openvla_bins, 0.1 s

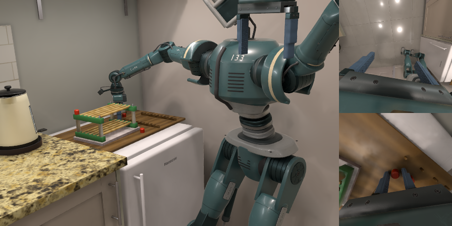R -263 17 1865, 4 96 27, -19 -26 95, 34. L 195 -128 733, 4 96 27, -56 -20 81, 110. Base. Camera 535, -4 -96 -27

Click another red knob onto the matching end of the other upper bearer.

128 128 128 128 128 128 23 128 128 128 128 128 128 255 128 128 128
